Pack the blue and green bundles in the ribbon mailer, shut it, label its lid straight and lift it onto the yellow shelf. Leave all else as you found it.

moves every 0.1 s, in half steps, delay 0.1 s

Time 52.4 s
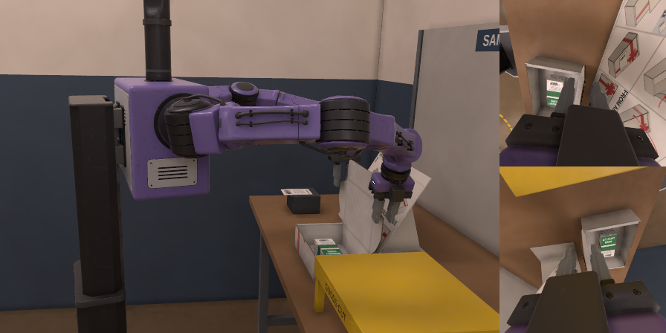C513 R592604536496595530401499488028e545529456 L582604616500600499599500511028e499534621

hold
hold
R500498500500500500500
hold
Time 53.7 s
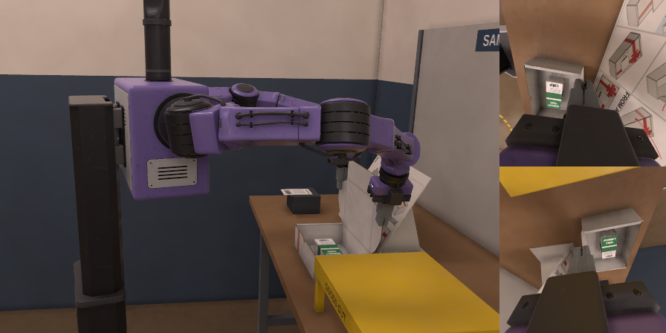C513 R591604537497595531401500489002e544529455 L582604616500600498599500511006e499535621

R498500500500502500500 L500500500500496500500
R492500500500514500500 L494500500500484500500
R484500498500530500500 L488498498500468500500
R478500500500542500500 L484498496500458500500
R476500500500546500500 L482498494500454500500
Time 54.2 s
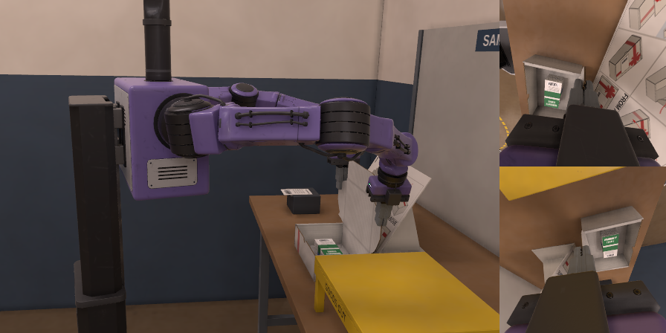C513 R590604537499595531400500496002e544529454 L581604616500600499598500519006e499534622

R478500502500546502500 L482498494500454500500
R478500502500546502500 L484500492498452500500
R478500504500546502500 L484500490498452500500
R478500506500546500500 L484498490500452500500
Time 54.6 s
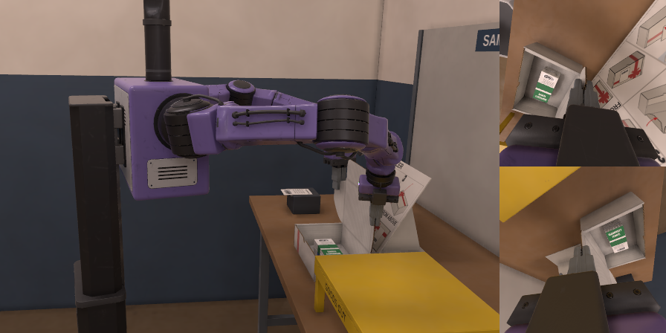C513 R586604537509595530404500527002e542527450 L578604615501600499588500548006e496532628

R480500510500546502500 L484498490500454500500
R480500510500548502500 L486498490500454502500
R480500512500548502500 L488500488500454502500
R480500512500546500500 L488500486500452502500
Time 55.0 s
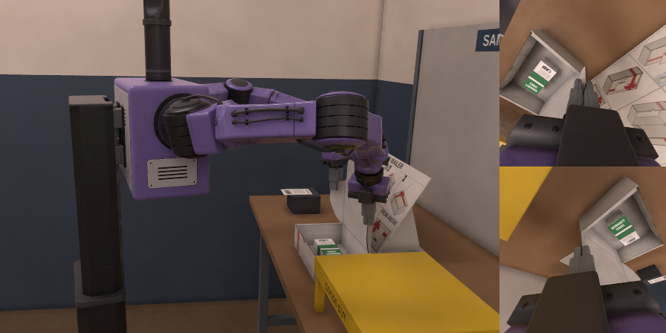C513 R583604538516595527413500549002e542526450 L576604614502600499574499568006e494531630

R482500514500546500500 L488498486500452500500
R482500516500546500500 L488498484500452500500
R484500518500546502500 L490498484500454500500
R484500518500546502500 L492498484498454502500
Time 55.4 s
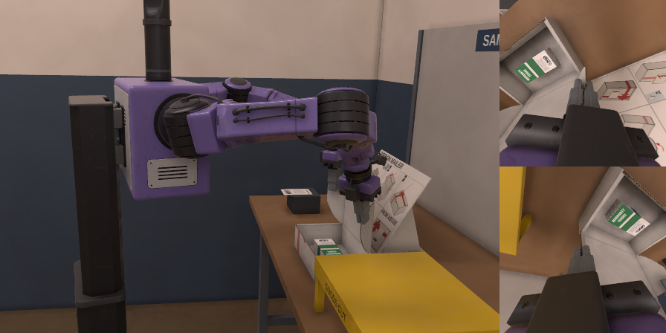C513 R580604540523595522430500571002e543524453 L574604611502600499552499586006e493530632

R486500518500546502500 L494498482498454502500
R486500518500546500500 L496498482498452500500
R486502520500546498500 L494500482500452498500
R486502520502544496500 L492500482500454496500
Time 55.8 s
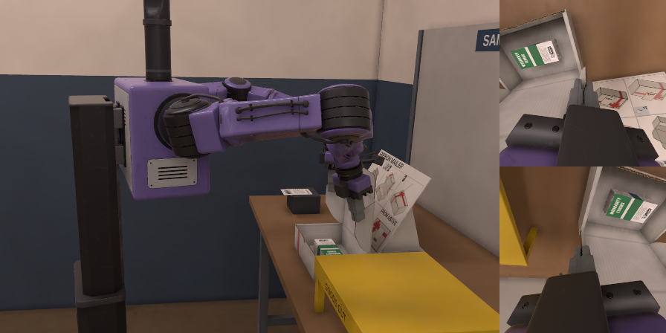C513 R578604543528595515453500588002e545523458 L573604609502600499526500596006e493530632

R484504520502544494500 L490502482500456492500
R480506518504542490500 L486504482500458488500
R474512516504538480500 L480510484500462478500
R468518512506530472500 L472514486500468470500
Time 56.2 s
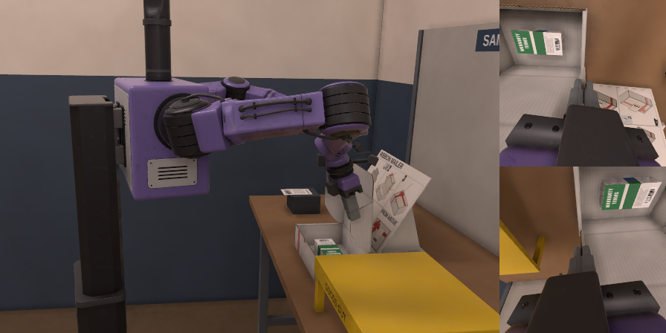C513 R576605547535594507478500598002e546523465 L571605606506600501499499600006e492529634

R464526506508518464500 L466520490502480462500
R462530500505508458500 L462526492501490458500
R462534496505502456500 L462530494503498456500
R464538496503500456500 L464532494503500454500
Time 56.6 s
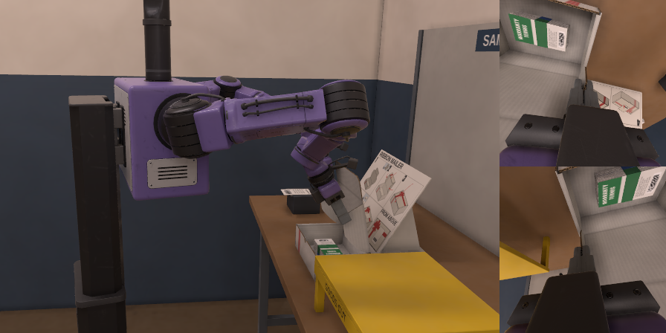C513 R570608548554584505492499600002e547523471 L567608604526596504485500599006e484529644

R468540496505500456500 L466534494503500454500
R470542496505500456500 L468536494503500454500
R474544496505500458500 L472538494503500456500
R476546496503500458500 L474540496503500456500
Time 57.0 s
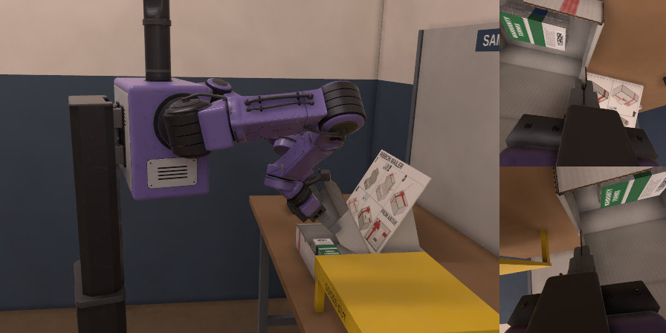C513 R564616547577563508491498600002e547526488 L560614603555583507486501599005e474535653

R478548496503500458500 L478542496503500454500
R480546496504500460500 L480540496503500456500
R486532498504502472500 L486528496504500468500
hold
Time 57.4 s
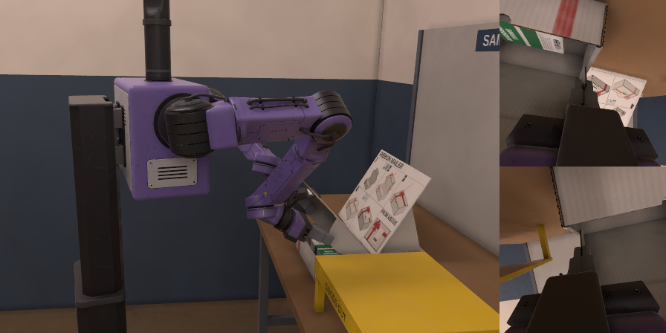C513 R561623547591540510490497599002e543534506 L556621602575566509486503599005e469545655

hold
hold
hold
L500500500500500500515
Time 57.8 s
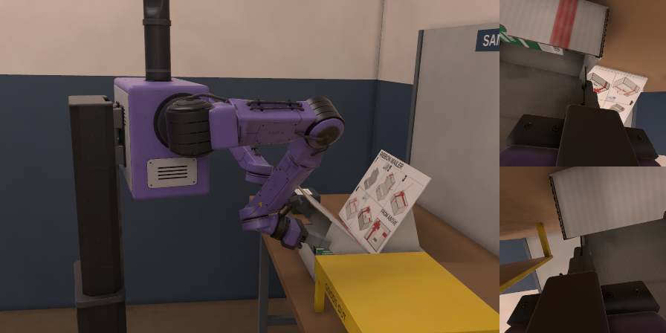C513 R560624547593537510491497600002e542535507 L556622602577563509486503599005e469545655

hold
hold
hold
L498498500
L480486498
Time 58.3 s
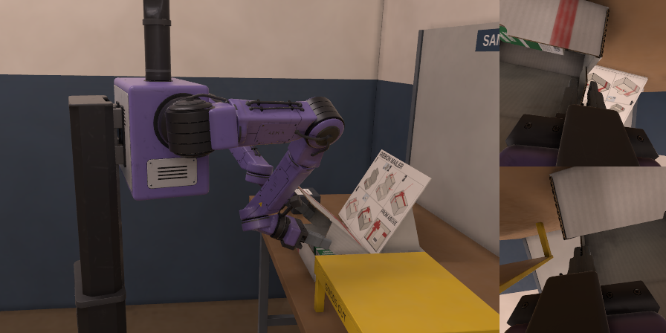C513 R560624547593537510491497600002e542535507 L556622602577563509486503599020e469545655

L460474496
L446466495
L446466501
L458474519
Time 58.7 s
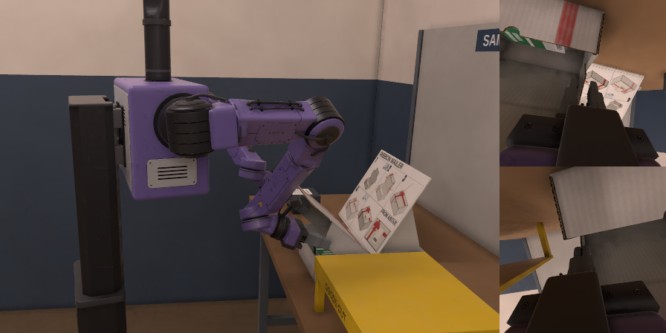C513 R560624547593537510491497600002e542535507 L549618601577563509486503599020e466543657

L470482536500502500497
L487486548506510504500
L499484546514522510500
L510476536520532514500
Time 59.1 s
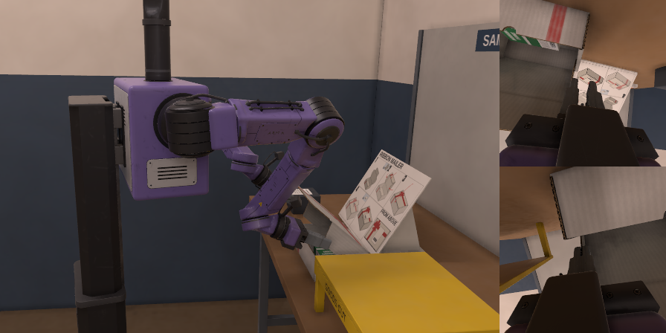C513 R560624547593537510491497600002e542535507 L544615607577564508489501599017e457541661

L518472526522536516497
L522466516524538516500
L524464510524538516500
L526462506524538516500e512448492
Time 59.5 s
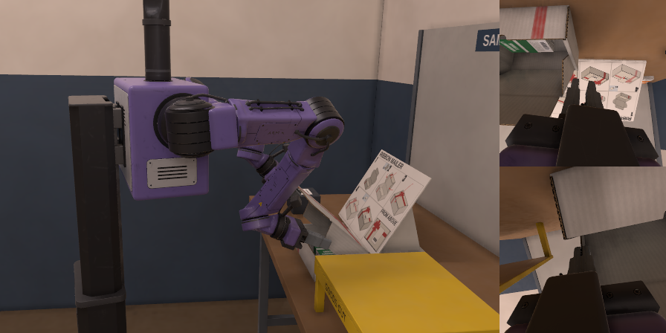C513 R560624547593537510491497600002e542535507 L547610612572569501511487599014e454533662

L526462502524538516505e520442486
L530460496524538516500e532436478
L532458486526540516509e542430469
L534456480526540518500e546430463
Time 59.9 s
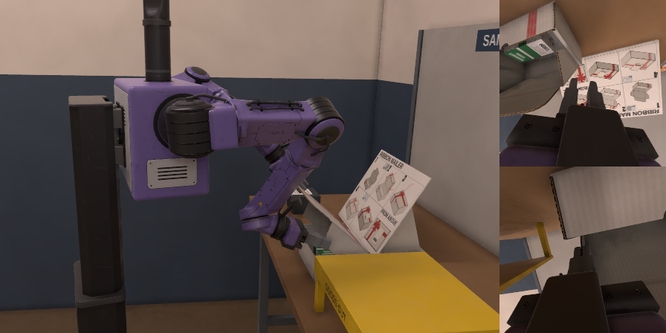C513 R560624547593537509491497600002e542535507 L552602611564576496537474589025e459520659

L534456474524540518506e545430457
L532458472524538518500e545440455
L530462466524538516508e545448453
L521472456524538516500e545456451
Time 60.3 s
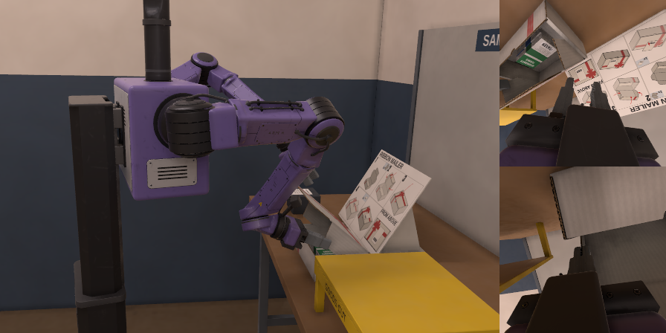C513 R560624547593537510491497600002e542535507 L557596607556583494557467576039e465511654

L513478446524538516508e547462449
L507486438524540516500
R500502500 L503488434524540516508
L501492432524540518500
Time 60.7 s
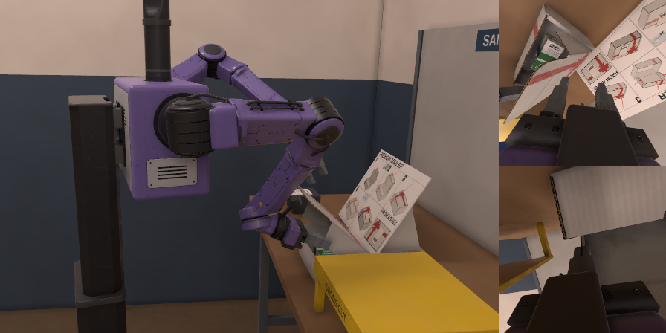C513 R560624547593537509491497600002e542535507 L560592598547588495575463555055e472504645

L501492432524538516508
L503492432526538516500
L503492434524538516507
L499494438522536516500
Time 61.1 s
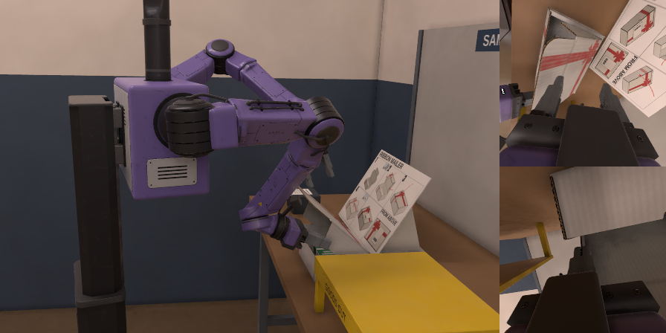C513 R560624547593536509491497600002e542535507 L560591587538593499588465531070e480501636

L493502446518530514500
L482518462514520508500
L472534478
L468540492502504502500
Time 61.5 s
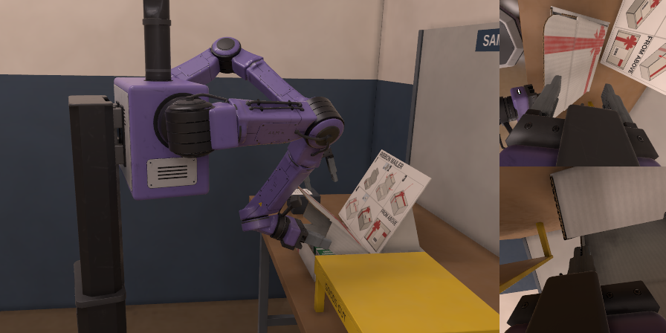C513 R560624547593536510491497600002e542535507 L558592577531595504594469511070e487500626

L472540498
L480538500
L484542500500500500500
L490544500
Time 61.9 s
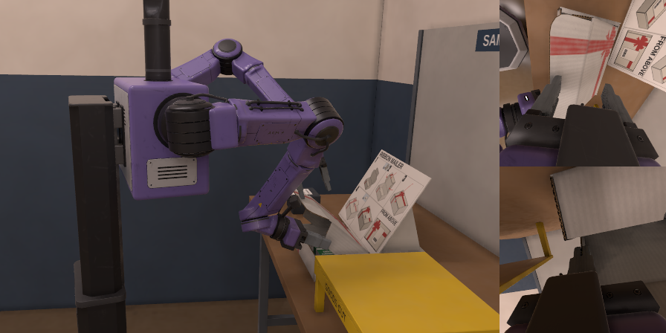C513 R560624547593536510491497600002e542535508 L554598577531595503595469511070e487501626

L496546500
L502544502500500498500
L506542502500500496500
L508536502502500494500
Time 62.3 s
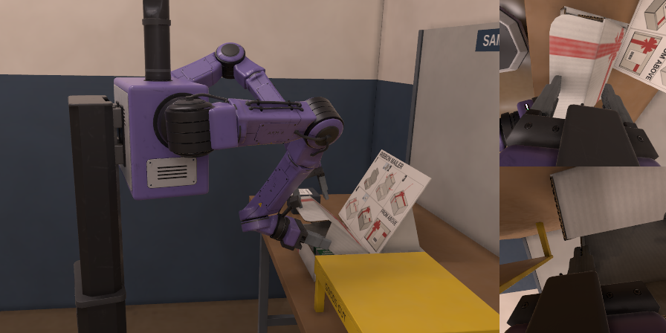C513 R560624547593536510491497600002e542535508 L553606577531595503594469511070e490505626

L510528502502500494500
L506516502
L502504502500500500500
L496490500500500502500
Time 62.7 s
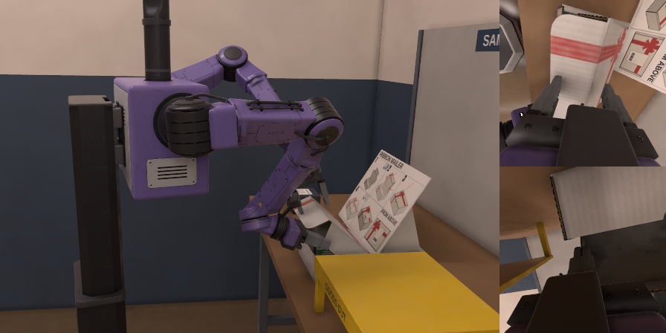C513 R560624547593536510491497600002e542535508 L554609577533594504594466511070e491506625

L492478500498500506500
L490468500
L492466500
L496474500
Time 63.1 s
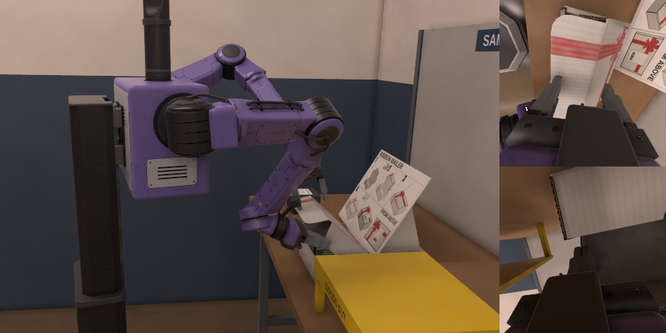C513 R560624547593536510491497600002e542535507 L553605577531595503595469511070e490505626

L498488500
hold
hold
R500502500500500502518
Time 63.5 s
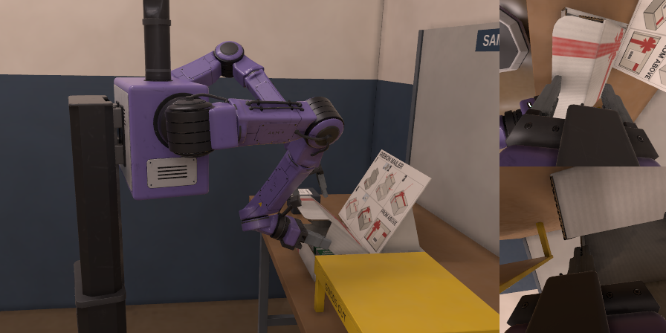C513 R560624547593536510491497600002e542535507 L552602577531595503595469511070e488503626

R496500500
R474494498
R450486495
R436482493
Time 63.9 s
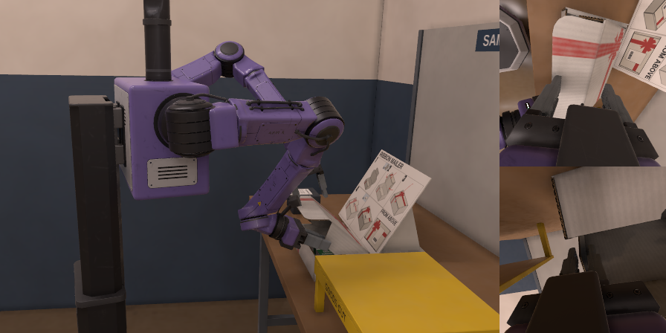C513 R557623547592537510491497600020e542534509 L552602577531595503595469511070e488503626

R438482487
R456488473
R479492452500502502497
R509494430502498512500
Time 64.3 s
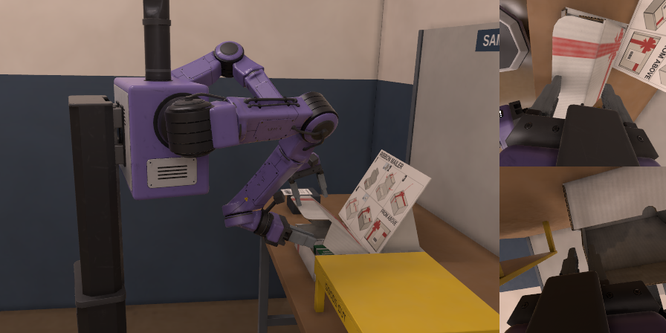C513 R548621543592538510491497600018e540532512 L552602577531595503594469511070e488503626

R533492418504494522496
R557490431506490534500
R576486459508490540497
R588482489509488544500
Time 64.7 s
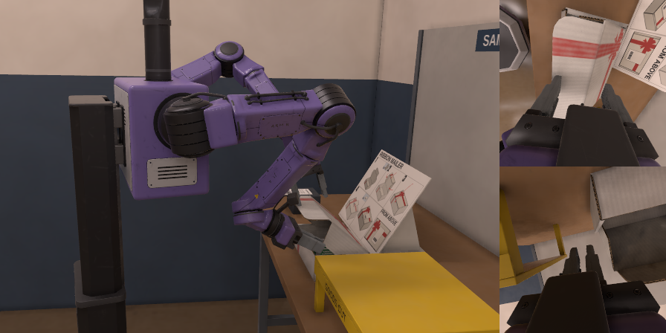C513 R556619531584552515487492599011e547525487 L552602577531595503595469511070e488503627

R594480509509488546500
R598478521509486546500
R598480527511486546497e473474396
R596484537511486546500e481478444
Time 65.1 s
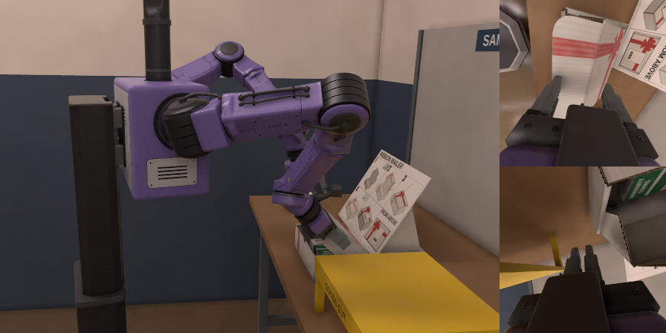C513 R570617533569569522484485598006e546520465 L552602577531595503595469511070e488503626

R593492549511486548500
R589500565511488548500
R583506581511488546494e517514556
R573514599511488544500e523540574
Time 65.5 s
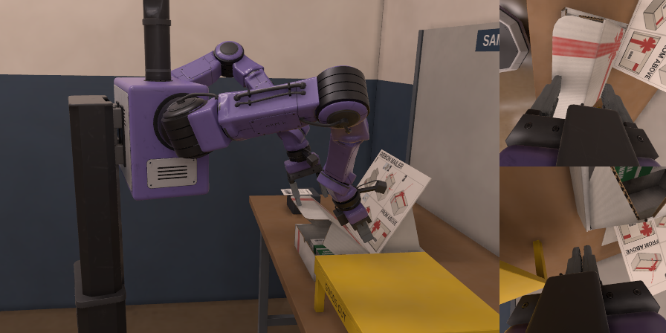C513 R586616540545584530483475595000e544517460 L552602577531595503595469511070e488503626

R559524613510488540500
R538534626510488536500
R518542634508490532500
R504548636508490530500
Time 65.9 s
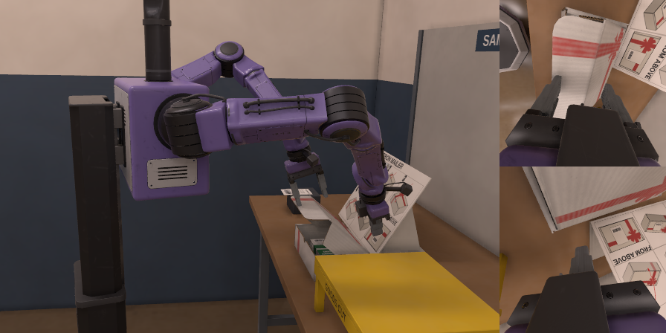C513 R596621562521590538484465592000e548530478 L552602577531595503595469511070e488503626

R496552630506492526500 L500504500
R485564600506494520500 L500518500
R477570564504496512500 L498536500
R468560528502498506500 L500546500502500498500
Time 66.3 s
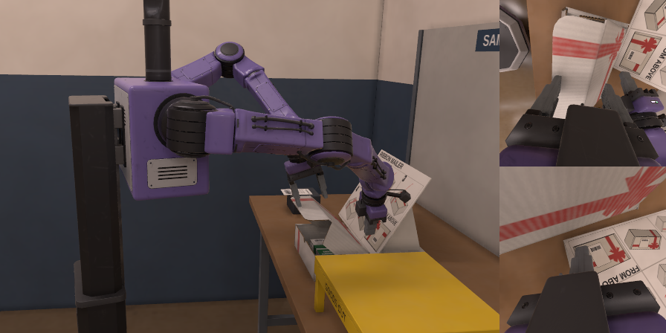C513 R596629579508591541485460591000e546543493 L552604577531595503595469511070e488503626

R464538508 L502546500502500496500
R470516500 L508538502502500492500
L510532502502500490500e512510488
R492502502 L514528504502500484500e512508484
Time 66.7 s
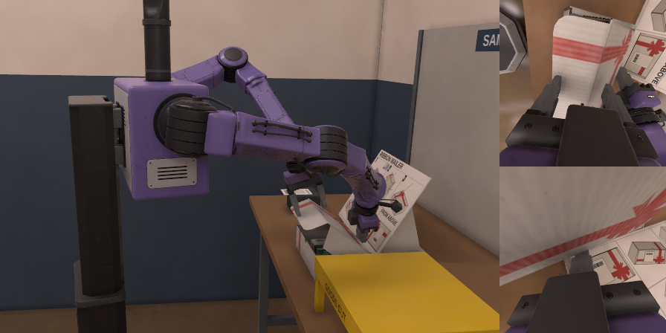C513 R591635581507591542485460590000e545548496 L552611577533594504594467511070e491507625

L516524504502500480497e510504484
L518520504502500478500
L518518502502500480496
L516518502502500486500
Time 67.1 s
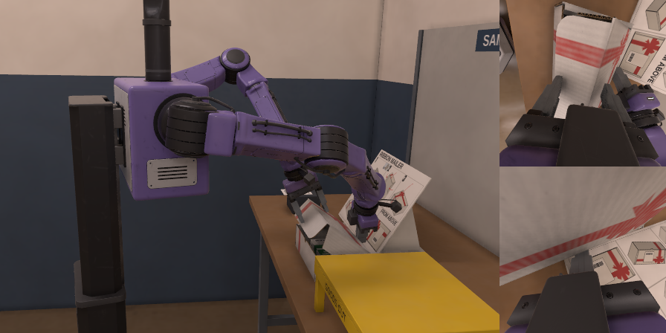C513 R591635581507591542485460590000e545548496 L555615577542591504590458511064e492508623

L514522502502500492493
L514524502500500500500
L512528502500500506497
L510530502498500510500
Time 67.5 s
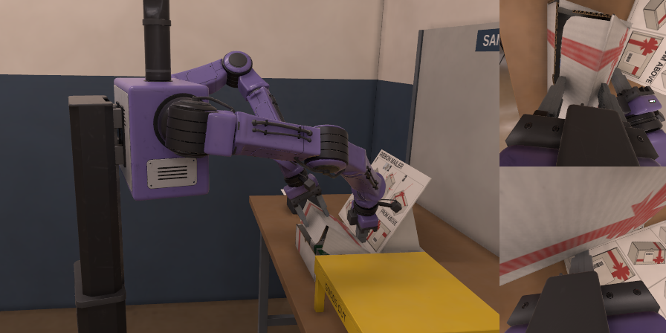C513 R591635581507591542485460590000e545548496 L557619577544590505589455510055e494511622

L506534502500500512500
L502532500498500512500
L500532500498500512500
L496526500498500516500
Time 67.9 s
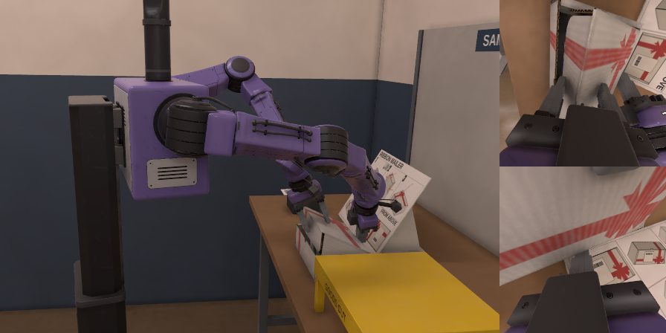C513 R591635581507591542485459590000e545548496 L557623577539592504591461510055e496514621

L494524500498500520503
L494518500496500526500
L494518500496500530503
L496514500496500530500
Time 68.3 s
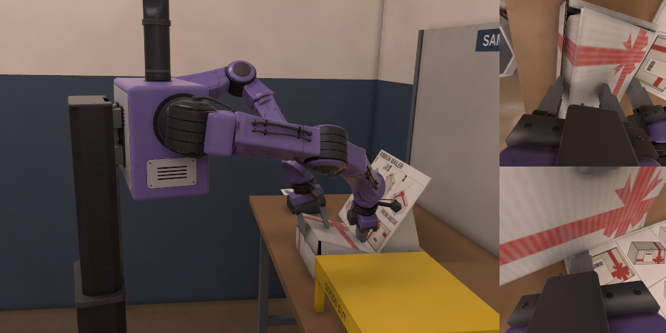C513 R591635581507591542485459590000e545548496 L556627577526597503596474511062e497519621

L496512500496500528500
L496508500496500520500
hold
hold
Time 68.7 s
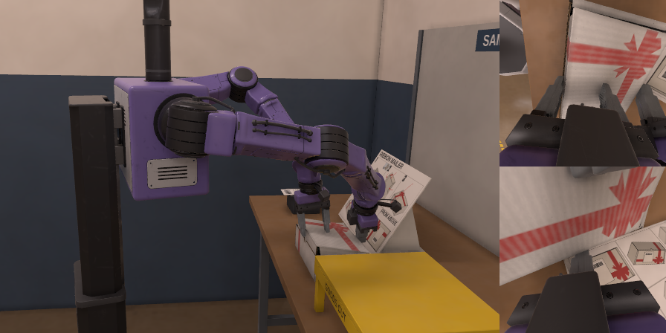C513 R591635581507591542485459590000e545548496 L556628577514599501598486511062e498522621

hold
R506490500 L490506498500500500512
R516474494 L482510498
R520446478 L482520498
